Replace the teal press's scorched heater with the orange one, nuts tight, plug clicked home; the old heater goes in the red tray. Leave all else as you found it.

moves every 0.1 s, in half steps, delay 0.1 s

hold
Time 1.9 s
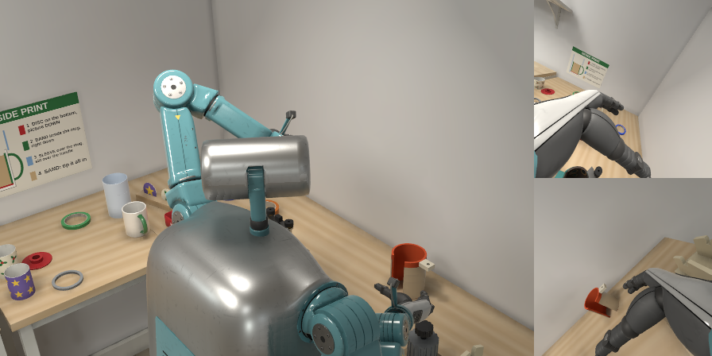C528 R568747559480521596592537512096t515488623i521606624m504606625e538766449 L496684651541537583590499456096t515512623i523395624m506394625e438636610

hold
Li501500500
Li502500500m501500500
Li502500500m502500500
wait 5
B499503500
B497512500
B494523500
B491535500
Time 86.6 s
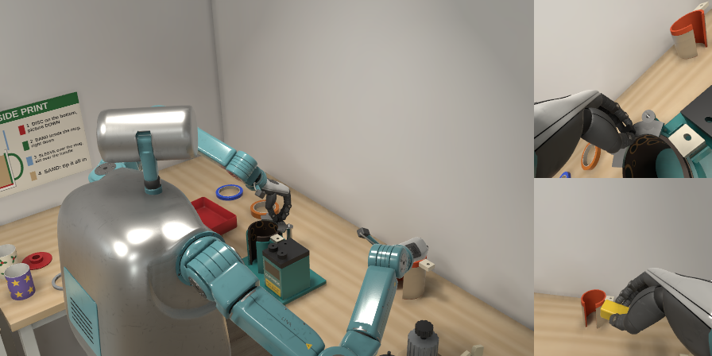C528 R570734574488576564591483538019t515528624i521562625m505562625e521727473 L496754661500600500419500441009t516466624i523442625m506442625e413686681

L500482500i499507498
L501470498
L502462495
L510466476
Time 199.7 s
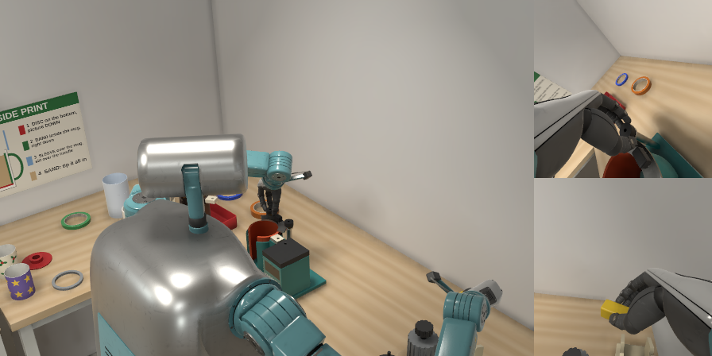C528 R599734532488575565591483538018t516529624i521562625m504562625e550727431 L490754670500600500543500410024t515473625i524435626m506433625e428696642

L498500499498622499500t501487497i499504498m500507498e391492494
L498500499500622500500t501481494i499507497m500508497
L498500499500616500500t500481494i499508497m499509497
L497498501499608497500t500481494i498508498
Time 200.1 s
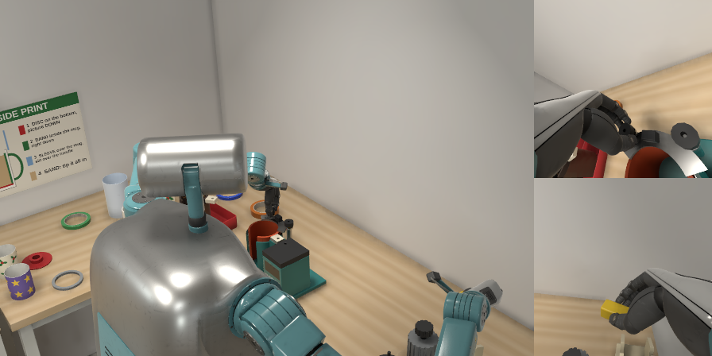C528 R599733532488575565591483538018t516529624i521562625m504562625e550726431 L490754670499600500466499406020t517470624i524437625m507435625e409695641

Rt501521493 L498498504499596497500i498508498
L498498504499586497500t499482494
L498498504500582500500
R492500508 L500498504501580498500
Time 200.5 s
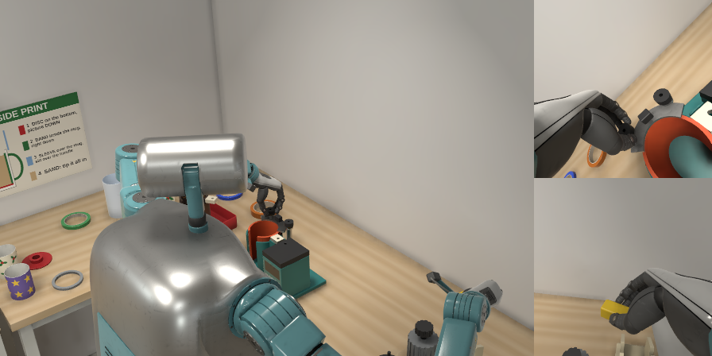C528 R599734532488575565591483538018t515529624i521562625m504562625e550727431 L490754670499600500413499450019t517470624i523437625m506435625e400695639

R485500515 L500498504499580497500e524500506
R480502522498498499500 L502498505499580497500t498483495i499507498
R464502537497496501500 L503498503499560497500t499492498i500503499m500504499
R445504555496496500500 Lt500501500i499500500m500499500e518514504
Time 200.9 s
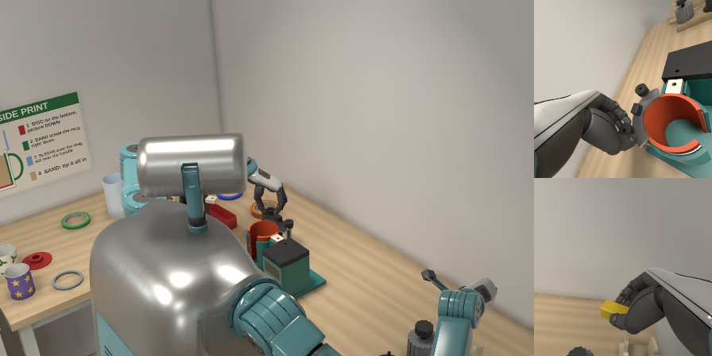C528 R597734534487576564591483538018t515529624i521562625m504562625e550728433 L489754670499600500400499505019t517470624i523437625m506435625e404696640

R430504570496496500500 L503498503500508500500i500499500
R423504575496494500500 L503498503500500500500t499501500i500498500m500498500
R428502569496494500500 L503498503500474500500t499501500i500498500m500497500
R437502558 L502500501500442500500t499502500i500497500m500496500
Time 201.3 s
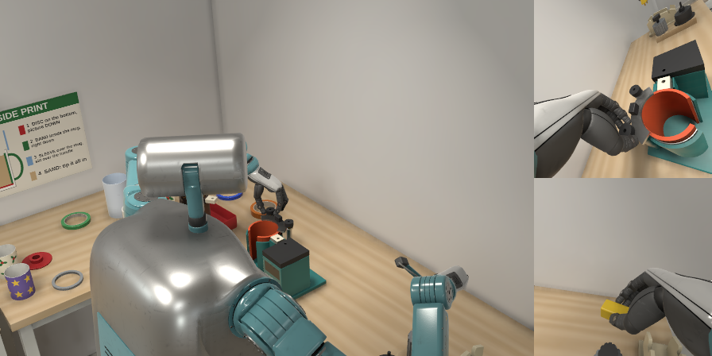C528 R583735547485578561590484542018t515529624i521562625m504562625e552734443 L489754670500600500402500518024t518473625i524435625m506434625e406697641

R444502552497496501500 L500500500500424500500m500498500
R447504551497496501500 L501498498500420500500t499501499
R450504550497496501500 L501500498500418500500i500498500
R450504550496496500500 L500500500500418500500t498499500i501500500m501500500
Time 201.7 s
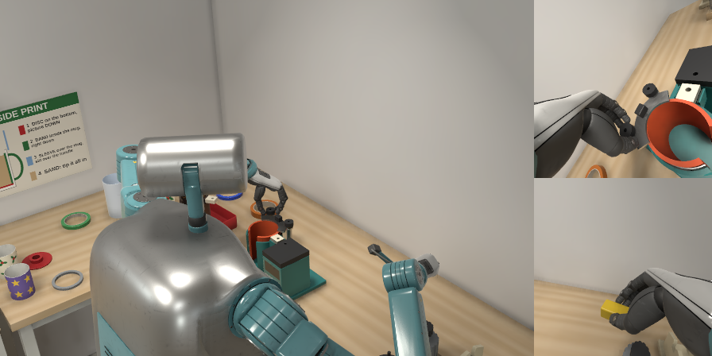C528 R571735559483579559588486544018t515529624i521562625m504562625e553739456 L490754670499600500404499471028t517475624i524432625m506431625e400696639

R443502556496496500500 L499500502501440498500t498496500i500504500m501504500
R431504568496496500500 L501498503501472498500
R423506575496494500500 Lt499496500i500505500m500505500
R421504576496494500500e487506595 L499500502500498500500t500501500i500505500m500505500
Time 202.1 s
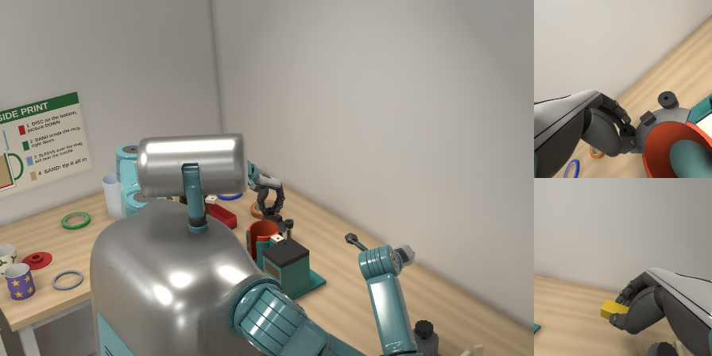C528 R559736571481581556587487547018t515529624i521562625m504562625e552742471 L490754670500600500424500435024t515473624i524435625m507433625e400696639

R428502569496494500500e485502585 L500500500500518500500t500499500i500501500m500501500
R439502559e484500572 L500502500499550502500t501491498i499503499m500503499
R445502550497496501500 L498502499498572499500t501482495i499506498m500506497
R448504549497496501500 L500500500498580499500t501478493i498509497m499509496
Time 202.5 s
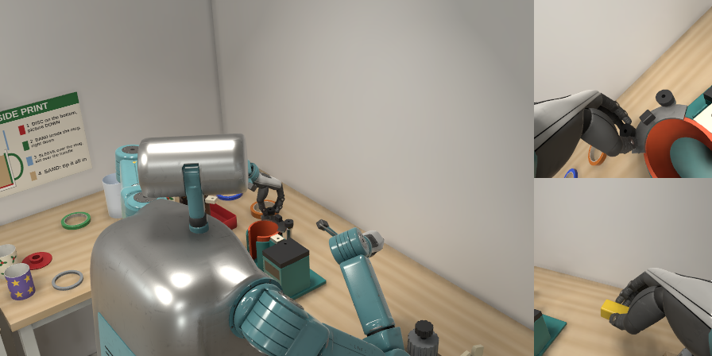C528 R544737585479582553585489551018t515529624i521562625m504562625e549743489 L490754670499600500415499447022t516473624i524437625m506435626e400696639

R450504550497496501500 L499500502501582498500t501480494
R447504551496496500500 L502500501501584498500t500480494i498511497m500510496
R443502556 L502498501501566498500t499490497i500506498m500505498
R431504568497496501500 L502498501500536500500t499500500i501500500m500499500
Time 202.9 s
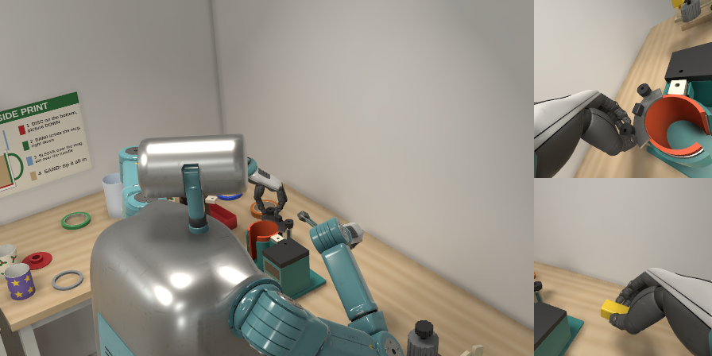C528 R532738595477584550584491553018t515529624i521562625m504562625e544743501 L489754670500600500400500502020t517471624i523436625m506436625e403697640

R424504574496494500500e470468572 Lt499501500i500499500m500498500
R421504576496494500500e486444572 Lt498501500i500498500m500497500
R427504571496494500500e493434567 L502500501500482500500t498501500i500498500m500497500
R439504560e490440557 L500502500500450500500t498502499i500497500m500497500
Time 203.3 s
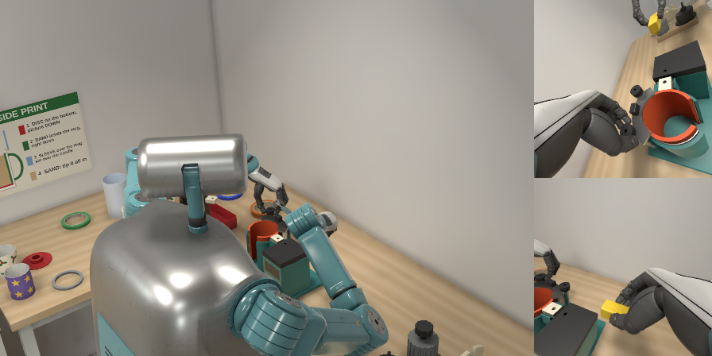C528 R517739610476585547582492557018t515529624i521562625m504562625e538736516 L490754670500600500402500518024t518473625i524435626m506434625e406698641

R446502553497496501500e487444549 L500500500500426500500t499502499
R452506549e484448546 L499500497500418500500
R460510550497498501500e481450542 L501500498500418500500t499500500i500498500m500499500
R467512551e477452538 L500500500500418500500t499500501
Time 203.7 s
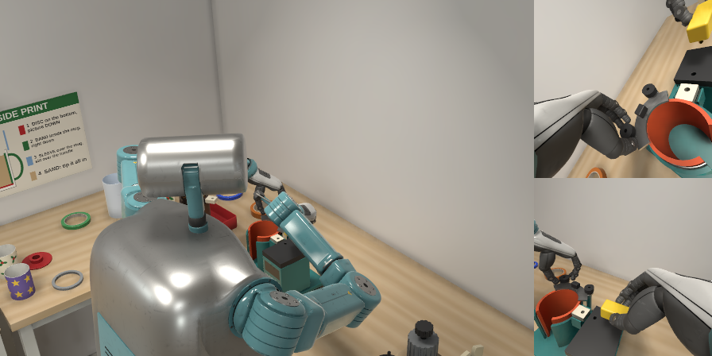C528 R505740622474586544581494559018t515529624i521562625m504562625e535724528 L490754670499600500404499473029t516476624i524432626m506431625e400696639

R470514548500498500500e474458534 L501498503500434500500t499497501i500506500m500504501
R476522544e472468529 L502498501501466498500t499496501i500506500
R486526533e479478519 Lt499495500i500506500m500505500
R495526517e492488508 L499500502500498500500t500497500i500506500m500506500
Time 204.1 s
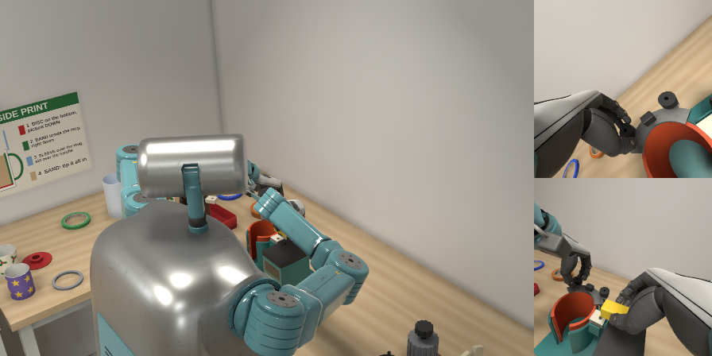C528 R499744632474587543580495560018t515529624i521562625m504562625e530715535 L490754670500600500424500435024t515474625i524436626m506434626e400696639

R498520505e499496502 L500500500500516500500i499502499m500501499
Ri500487496m500493498 L500502500500548500500t501490497i499505498m500504498
R500502500 L498502499500574500500t501482494i498508497m500507496
L497500501500582500500t501477493i498511497m500510496
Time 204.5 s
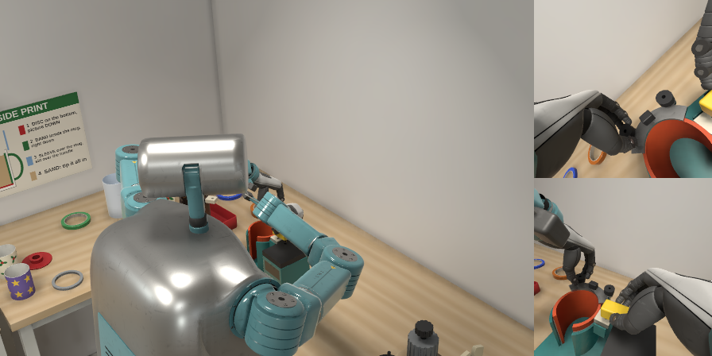C528 R498748635474586543580495560018t515529624i521562625m504563625e528714536 L490754670500600500416499446021t516473625i524437625m506436625e400696639

L500500500500584500500t499479493i498512496
L502500501500584500500
L503498499501566498500
L502498501501536498500t495480493
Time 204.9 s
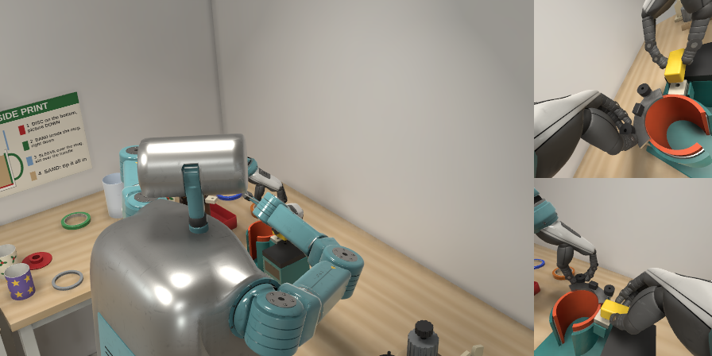C528 R498748634474586543580495560018t515529624i521562626m504563626e528714536 L490754670499600499400499502019t520471624i524438625m506437625e404697640

hold
hold
Lt492480494i498510497m500508497
R500502500
R502506501505502504500
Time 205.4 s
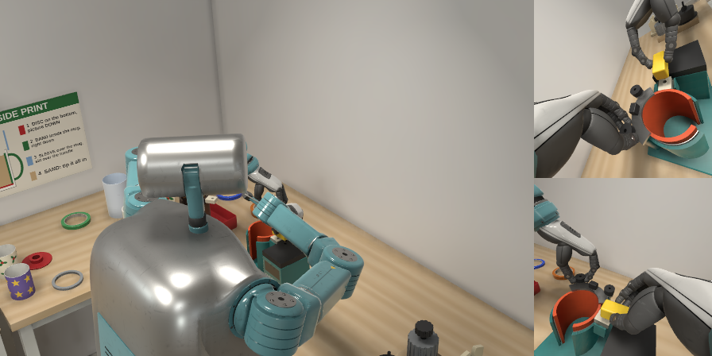C528 R498748634474586543580495560018t515529624i521562626m504563626e528714536 L490754670500600499401500517018t521470624i524438625m506437625e406698641

R503512503510504507500e510506493 Lt491480493
R503514503e509500495
R501514503e503498499
R500516500499500502500e501500498 Lt490480493
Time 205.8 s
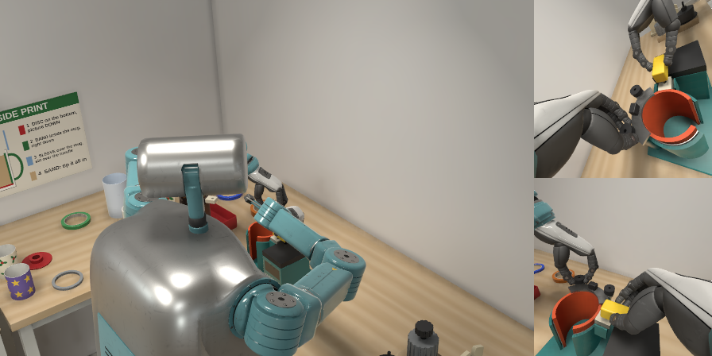C528 R498749635472584547581494558018t515529624i521562626m504563626e530715535 L490754670500600499401500517018t520470625i524438625m506437625e406698641

R502518501e501502498
R502516501
Lt490480493i499510497
hold
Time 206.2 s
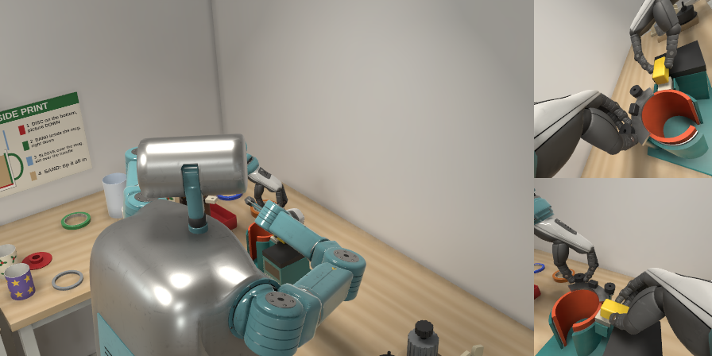C528 R498751635471583548581495558018t516529624i521563626m504563626e530714535 L489754670500600500401500517018t519471625i524438625m506437625e406698641

hold
R500504500t501519494i499487496
R500500500t501514496i499491497m500495498
R500498500t500505499i500497499m500498499
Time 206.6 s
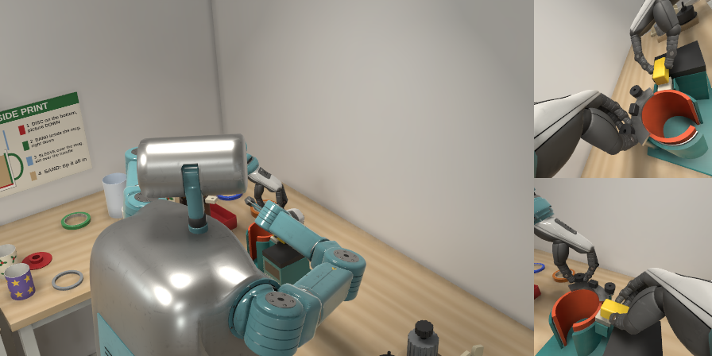C528 R498751635471583547581495558018t516529624i521563626m504563626e530714535 L489754670500600499401500517018t518471625i524439625m506437625e406698641

R500500500500502500500t500499500i500501500m500501500
Rt500499500i500501500m500501500
R502500501500500500500t500499500i500501500m500502500
Rt500498500i500502500m500502500
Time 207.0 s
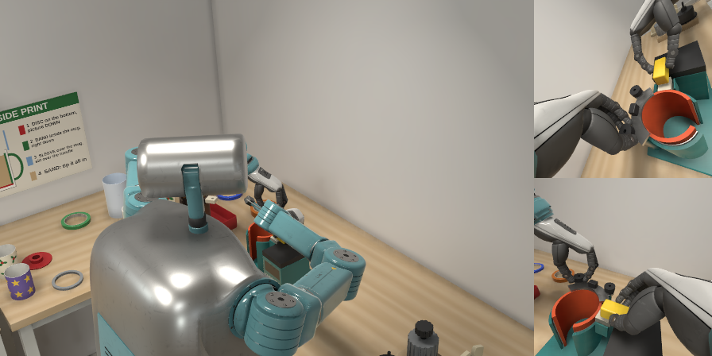C528 R498751635472583548582495557022t516527624i521565626m504565626e530714535 L489754670500600499401500517018t518471625i524439625m506437625e406698641

Rt500495500i500507500m500506500
R500504500496500498500t500491500i500510500m500509500
R500508500493498495500t500494500i500507500
R500508500493498495500 Lt490480492i498508497
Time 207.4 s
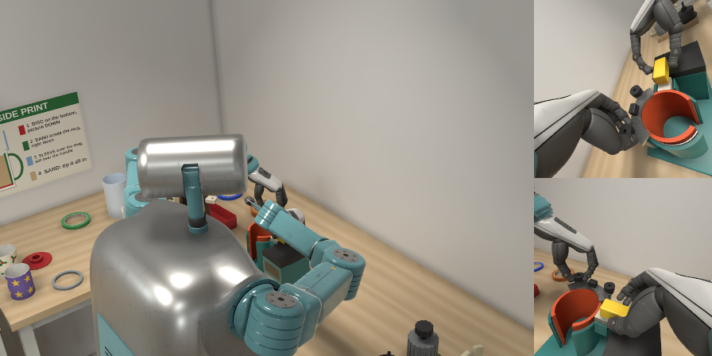C528 R498751635472584546581495558037t516521624i521573626m504572626e530714535 L489754670500600499401500517018t518471625i524439625m506437625e406698641

R500506500495498496500t500505500i500495499m500495499
R500504500496500498500t500506500i500493499
Ri500494500m500494500
Rt500504500i500496500m500495500
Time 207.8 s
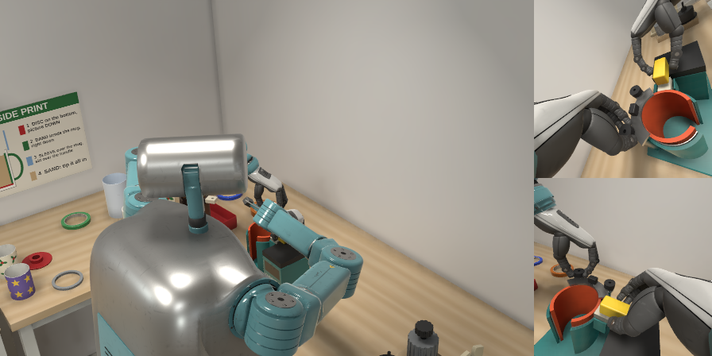C528 R498752634474586543581495559030t516524624i521569625m504569625e529714536 L490754670500600499401500517018t517471624i524439625m506437625e406698641

Rt500504500i500496500m500495500
Ri500495500m500495500
Rt499504500i500495500m500495500
Rt500502500i500499500m500499500
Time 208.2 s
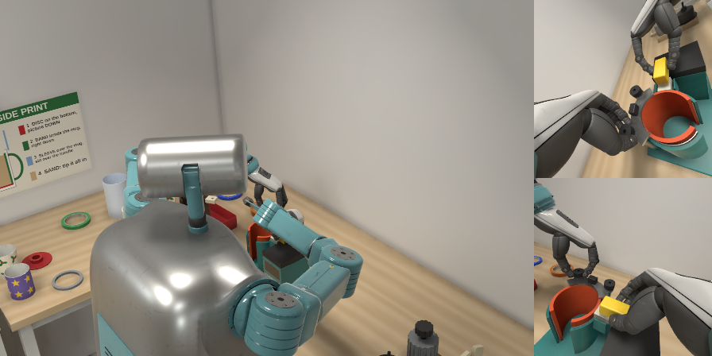C528 R498752634474586543581495559022t516527624i521564626m504564626e528714536 L490754670500600499401500517018t517471624i524439625m506437625e406698641

Rt500508498i499497499m500498499
Rt501514496i499493497m501496498
Rt501516495i499491497
Rt501516496i500490497m500493498
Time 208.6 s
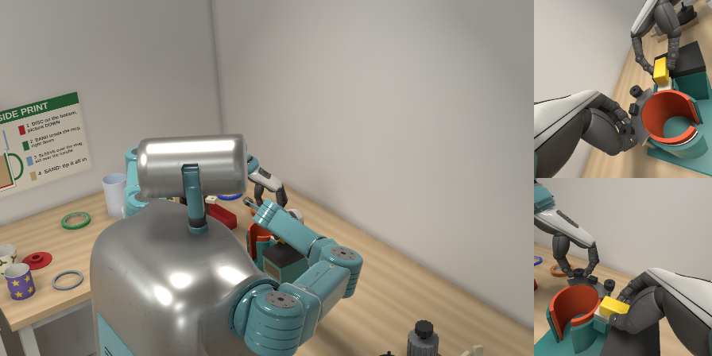C528 R498752634474586543581495559019t516529624i521563625m504563626e528714536 L490754670500600499401500517018t517471624i524439625m506437625e406698641

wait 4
R502502501
hold
hold
R501508503t503527490i499483494m501490496
R501514503t505541479i498473488m501485492
R502518501t506545476i498471486m501483492
R501522503t505544476
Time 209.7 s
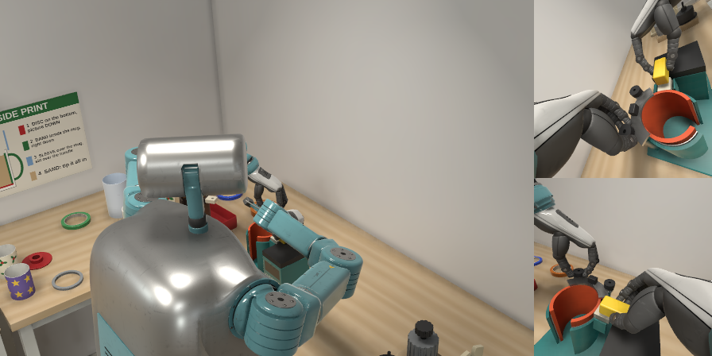C528 R498753634474586543581495559017t516530624i522562625m504563625e528714536 L489754670500600499401500517018t517471624i524439625m506436625e406698641

R501528503
R501532503498500499500
R501536503
R501540503
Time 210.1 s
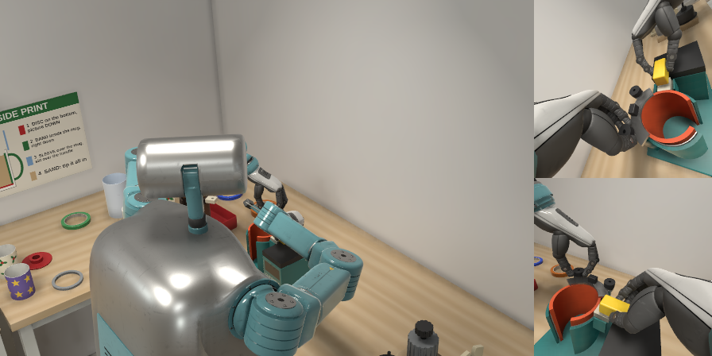C528 R498753634474586544580494559017t517531624i523562625m505563625e528715536 L489754670500600500401500517018t516471624i524439625m506436625e406698641

hold
R501532503
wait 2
L502504505500500500500i499507498m501509496
hold
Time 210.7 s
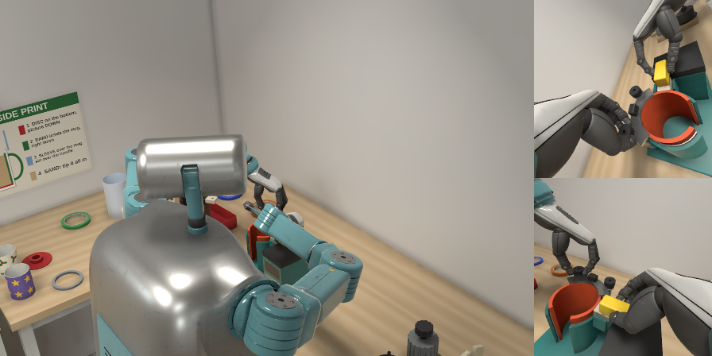C528 R498755634474586544580493559017t517531624i523562625m505562625e528716535 L489754670500600500401500517018t516471624i524439625m506436625e406698641

hold
hold
R500522504 L502500505500502500500t495488496i500504499m500506498
R501512503t503534484i497477490m500488495 L504498506500504500500t499498500i500501500m500501500
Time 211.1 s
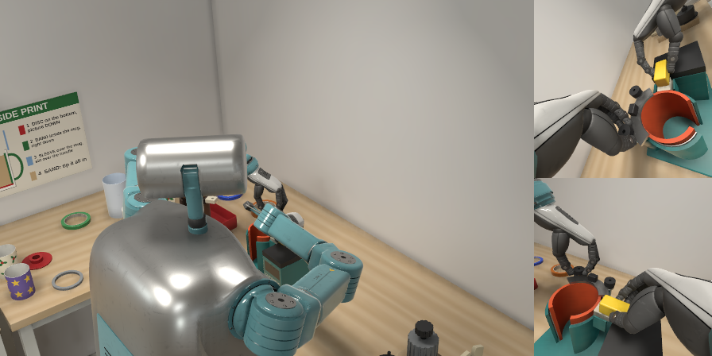C528 R498754634474586544580494559017t517531624i523562625m505562625e528716535 L489754670500600499401500517019t515471624i524440625m507435625e406698641

R501506503t501512497i499492498m500496499 L504498506502502501500t500501500i500499500m500499500
R501502503t500499500i501500500m500500499 L502494505502500501500t499501500i499498500m500498500
R501500503t501499500i501501500m500501500 L500476504t498501500i499498500m500498500
Rt500499500i501502500m500502500 L500454504501498498500t498501500i500498500m500497500
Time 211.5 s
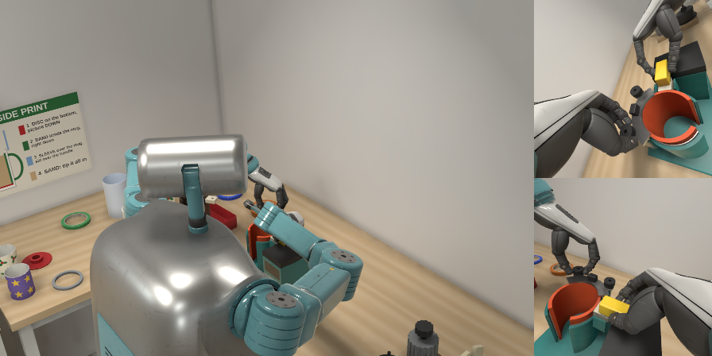C528 R498754635474586543581495559021t517527624i523564625m505564625e528715536 L490752670500600500402500517025t516474625i524436626m507433625e406698641

Ri500503500m500502500 L495444511502488495500t499506500i500491500m500493500
R501498498t500496499i500506500m500506500 L488450517507476490500t500509500i500487500m500490500
R504484491t499490499i499511500m500511500 L485462524509462484500
R510466482i499508500m500509500 L484472526511454481500
